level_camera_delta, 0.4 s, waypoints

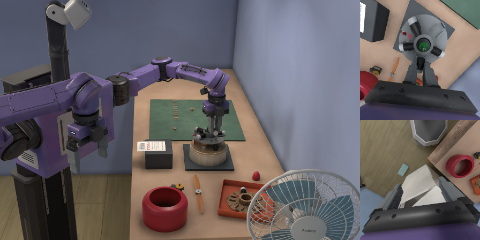R -230 665 1043, 0 100 0, 57 0 82, 94. L 162 838 1569, 0 100 0, 94 0 34, 19. Base. Camera 1803, 1 45 89, 100 -3 0

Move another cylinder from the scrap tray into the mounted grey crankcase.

R501500501 L500519501500500500496 B500500500
